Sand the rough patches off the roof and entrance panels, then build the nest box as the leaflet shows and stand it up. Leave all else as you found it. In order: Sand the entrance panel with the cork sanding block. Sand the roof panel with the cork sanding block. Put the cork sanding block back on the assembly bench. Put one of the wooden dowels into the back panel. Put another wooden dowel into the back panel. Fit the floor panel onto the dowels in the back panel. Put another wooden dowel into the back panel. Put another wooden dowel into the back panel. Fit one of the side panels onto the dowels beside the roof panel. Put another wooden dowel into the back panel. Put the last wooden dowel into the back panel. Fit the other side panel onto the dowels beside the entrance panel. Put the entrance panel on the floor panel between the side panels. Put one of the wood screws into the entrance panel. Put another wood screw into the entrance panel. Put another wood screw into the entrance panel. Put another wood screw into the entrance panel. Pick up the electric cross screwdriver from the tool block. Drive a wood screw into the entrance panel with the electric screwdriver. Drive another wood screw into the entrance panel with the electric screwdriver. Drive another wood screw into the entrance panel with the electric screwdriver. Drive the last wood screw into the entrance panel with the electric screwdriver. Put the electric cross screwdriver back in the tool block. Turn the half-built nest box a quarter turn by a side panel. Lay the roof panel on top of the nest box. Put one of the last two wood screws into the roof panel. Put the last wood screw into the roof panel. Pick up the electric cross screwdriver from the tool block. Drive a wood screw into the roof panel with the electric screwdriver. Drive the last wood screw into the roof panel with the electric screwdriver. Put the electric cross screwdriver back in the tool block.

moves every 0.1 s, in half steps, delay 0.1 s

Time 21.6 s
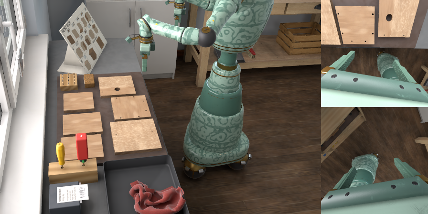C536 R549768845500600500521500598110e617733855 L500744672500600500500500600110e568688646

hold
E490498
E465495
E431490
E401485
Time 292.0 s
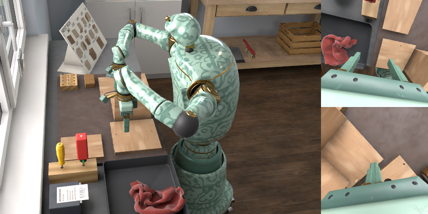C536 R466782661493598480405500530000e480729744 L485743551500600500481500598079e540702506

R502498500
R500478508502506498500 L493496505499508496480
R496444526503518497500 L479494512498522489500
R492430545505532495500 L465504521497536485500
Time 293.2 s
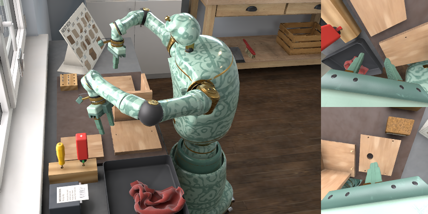C536 R461760693496600496454501589000e497715759 L463760559528594479555503583059e507707528

R490466576506552489500 L451548479485550484500e456518550
R494474558504542491500 L453550471483550486500e462528543
R498486530503522497500 L451548463482550488500e470542532
R500496508 L450548456482550488500e476548527
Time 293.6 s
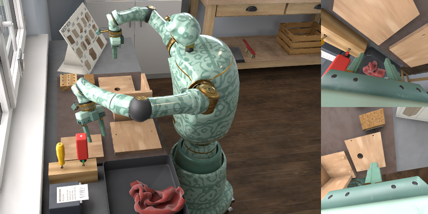C536 R460755705500600499481501598000e502714762 L453771554527587459581503558059e499713537

L451546454482548490500e481548522
L452548457480548489500e486556519
L454556459482546490500e488568516
L466548468485536493500
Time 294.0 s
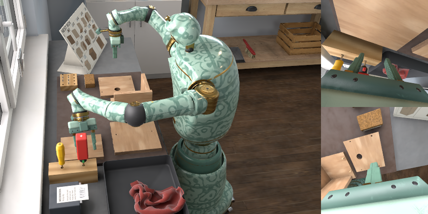C536 R460755705500600500481500598000e502714762 L443781545517579441596500528059e495725542

L483524482
hold
hold
hold
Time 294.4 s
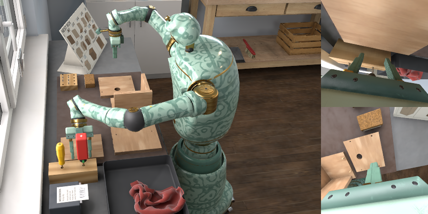C536 R460755705500600500481500598000e502714762 L441784543513576437598499520059e495728543

L505518497500500502500
L508534493500498502500
L507536495
L502524498
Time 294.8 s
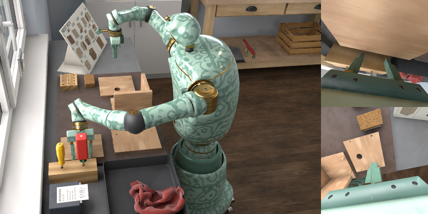C536 R460755705500600500481500598000e502714762 L441790542513576437598500521059e496732542

L502514500
hold
hold
hold
L498498510
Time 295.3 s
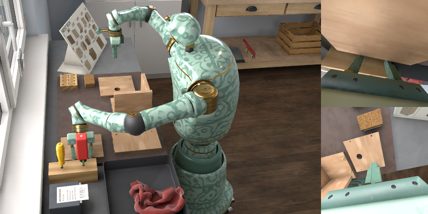C536 R460755705500600500481500598000e502714762 L442792542513576437598500521059e496733542

L494498525
L490498547
L486500566
L483502580502500500500
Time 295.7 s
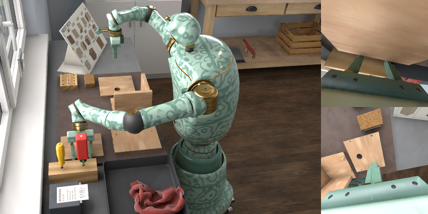C536 R460755704500600500481500598000e502714762 L440791548513576437598501521059e493733549

L483504580
L488506565
L493500543
L501474515
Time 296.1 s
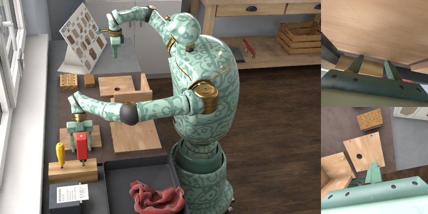C536 R460755705500600500481500598000e502714762 L437791562513576437598501521059e489733560

L504448493
L505454487
hold
hold
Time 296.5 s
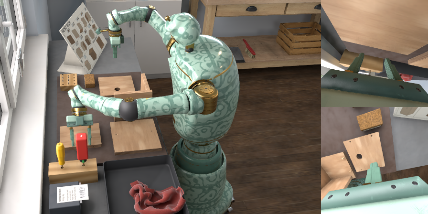C536 R460755705500600500481500598000e502714762 L437784562513577437598501521059e490728557

R500500500 L500498500
R499496496500498500540 L502494500502498500496
R492484472498486502540 L503478503508484502500
R482476443497474505540 L503464505514468503500
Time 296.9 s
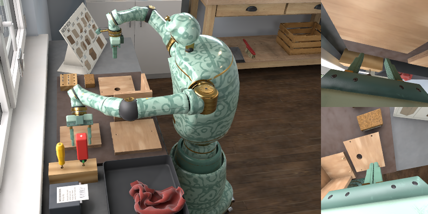C536 R459754704500600500479500598031e500713761 L437783562514577438597501523055e490726557

R471496416496462509540 L504470509520456504500
R462522400494452511500 L506488511523450505500
R460536393491448512500 L503500513523448505500
R460538391491448512500 L501502513523448505500
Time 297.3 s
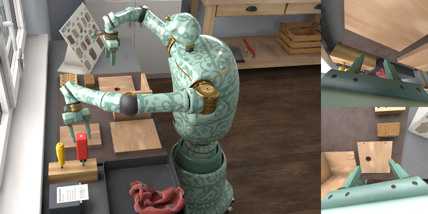C536 R452755686495600496452502588080e487713750 L438778564529586457585498553055e489722560

R463538390491448512500 L501502513525448507500
R463538390489448512500 L501502513523448509500
R463540388490448510500 L499500512522448511500
R463540390488448510500 L497500514522448513500
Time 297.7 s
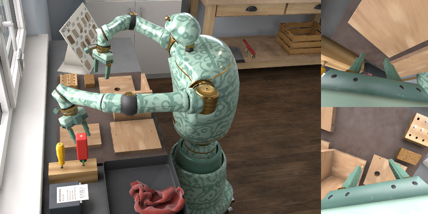C536 R444764663492599487423502563080e474720735 L438779567535592485560491580055e490722558

R463538390488448510500 L495500511519448514500
R464538392486448507500 L495500511517448516500
R465538390487448505500 L495500511517448518500
R465540390487448505500 L494500509516446520500
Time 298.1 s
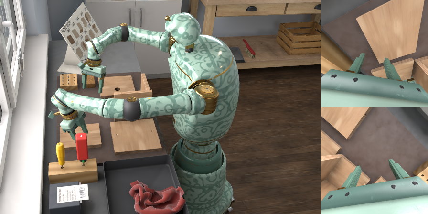C536 R437771643495597477406503534080e468727722 L437779569528596507532484594055e492722549

R467538390486450507500 L492500508516448522500
R468540393485450505500 L492502508514448521500
R468546401487454505500 L492510508514450519500
R471552416489460506500 L491518504513456517500
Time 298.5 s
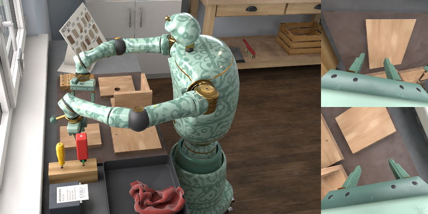C536 R430779620504594467400503497080e464736700 L435780571507597524497476597055e500722534

R484536450493476505500 L495514503508472512500
hold
hold
hold
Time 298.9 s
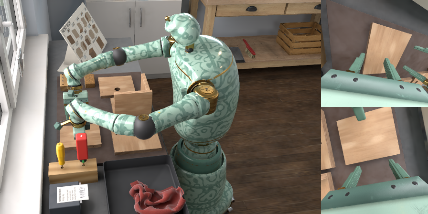C536 R426787608509593464403501477080e466740685 L434783572493595530479469593055e505724528

hold
hold
L502500500
hold
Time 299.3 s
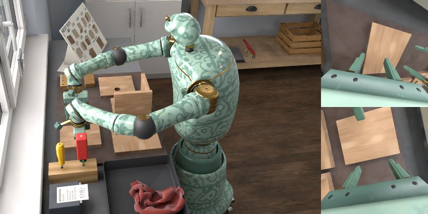C536 R426787608508593464402500478080e466740685 L434783572493595530479469593055e505724528

L500500500
hold
hold
hold
R509518498 L502518502
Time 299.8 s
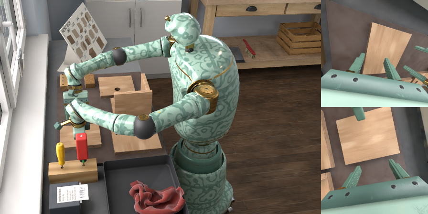C536 R426787609508593464402500478080e466740686 L434783572493595530479469593055e504724528

R515536495 L503538503
R513540497 L502540502
R504528499 L502528500
R502514500 L502514500
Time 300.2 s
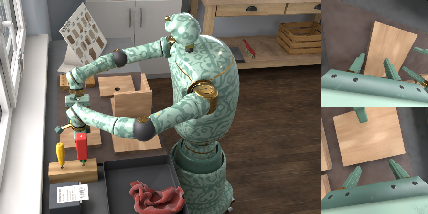C536 R428793608508593464402500478080e467745686 L434789572493595530479469593055e504728528

hold
hold
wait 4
L500496502
hold
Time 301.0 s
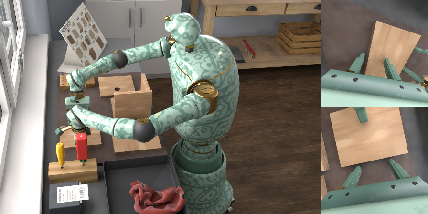C536 R428794608508593464402500478080e467745686 L434791572493595530479469593055e504729528

hold
L502500500
hold
R503500497 L501500504
R504500491 L500498510
R505498489 L499498514
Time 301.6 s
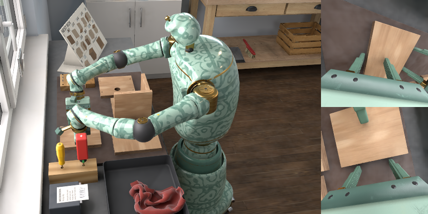C536 R428794607509593463402500478080e467745685 L434791573493595530479469593055e504729529

R503498488 L497498514
L498494510
L498488510
L500478510500500500500
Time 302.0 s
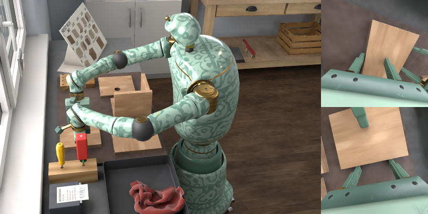C536 R428795606508593464402500478080e467745684 L433790574493596529479471593057e503728530

L502470511496500499500
L499464512492500498500
L499462516488502497500
L498458520486502497500
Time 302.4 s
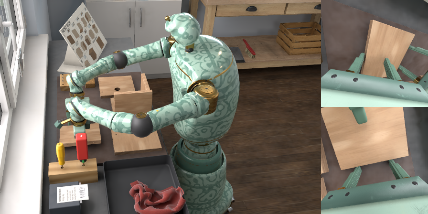C536 R428795606508593465402500479080e467745684 L433784575495597522479478595056e501723532

L497456522484500497500
R506498491 L497456524482500496500
L496458528482502496500
L495458532482502496500
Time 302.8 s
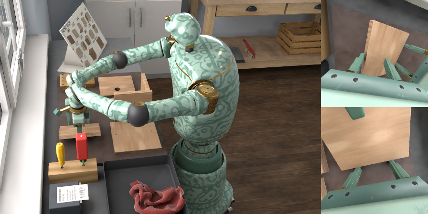C536 R428795606508593465402501479080e467745683 L433775578498600508478492597056e497715539

L494460536484500497500
R506498493 L493464540492500498500
L493466541
R504500493 L493470543
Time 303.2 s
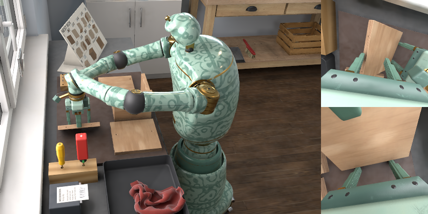C536 R428795606509593465402501478080e467745683 L431766584500600499478501598056e494709548

R503500495 L493476543
L493482543502500498500
R502498498 L493486543
R500486508 L493490543502500500500
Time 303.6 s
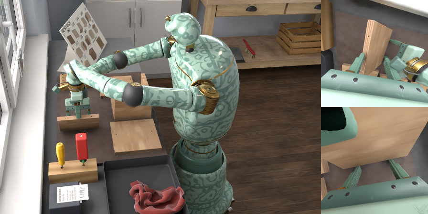C536 R428795606509593465402501478080e467745683 L430761591500600498478502598056e492707554

R496474518 L493494541502500500500
R493470533 L493498540500500500500
R490474545 L493500541
R487474548 L493502541500500500500
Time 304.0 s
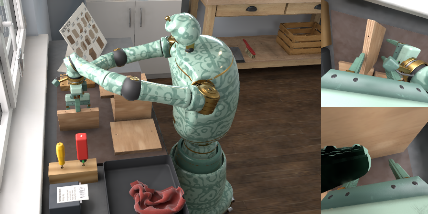C536 R427790612508593464402500478080e466743690 L428758599500600496478504597056e490706565

R488474546 L493504540
R490474545 L494506538500500498500
R492476545 L495508534
R490476547e499484541 L494510527
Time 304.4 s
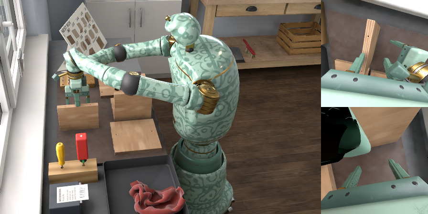C536 R425784622508593463402500478080e465741699 L426757606501600495478506597055e489707574

R490472547e498480538 L498506520502500500500
R487446550500500500500 L499488512
R489426551 L499468506
R494442536 L502468500e498494508
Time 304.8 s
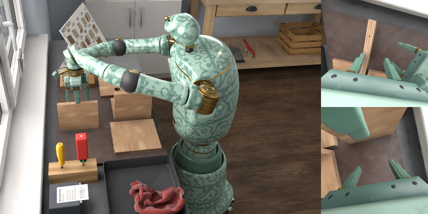C536 R422774633508593463402500478080e465735707 L426755609501600495478505597055e489706578

R501476513 L504484499500500500500e500504500
L500500498e500504500
hold
hold
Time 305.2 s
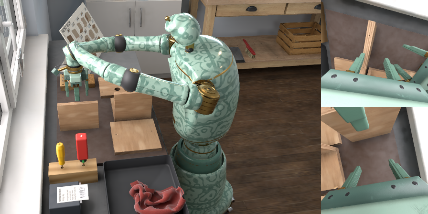C536 R422772634508593463402500478080e465734708 L426753609501600495478505597055e489706578

hold
hold
R502494502500502500500 L505498497500500500494
R512468521502514498500 L526496485506502501500
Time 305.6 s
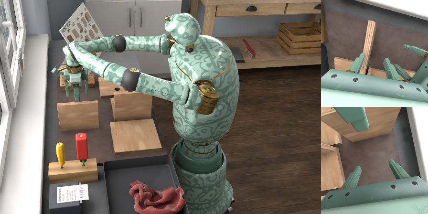C536 R422771634508593463402500478080e465734708 L426753609501600495478505597053e489706579

R523442544506528499500 L544494475510504502500
R533448566511542498500 L540494476508504502500
R542472581513552497500
R542490591513556495500
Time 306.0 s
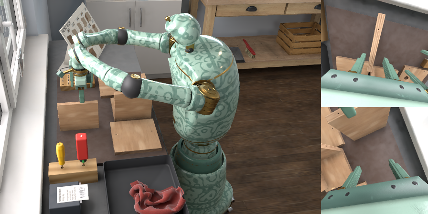C536 R428762647499595469400501507080e468727723 L432752605500600500480500598049e491704563

R544492591514556493500
R548488590512558492500
R548488588512556492500
R547488592512558490500
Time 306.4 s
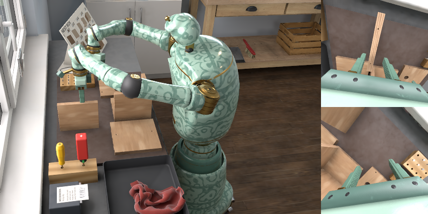C536 R438760665491597479411502546080e477721739 L432752605500600500480500598049e491704563

R547490592513558488500
R548490590511558486500
R550490591511558486500
R552488591509558486500
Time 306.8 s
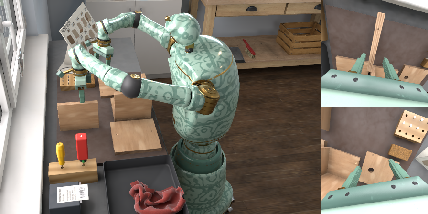C536 R447758684492599490438503579080e487716751 L432752605500600500480500598049e491704564

R552488591509558488500
R550488591509558486500
R547490584509554486500
R531494554506534491500
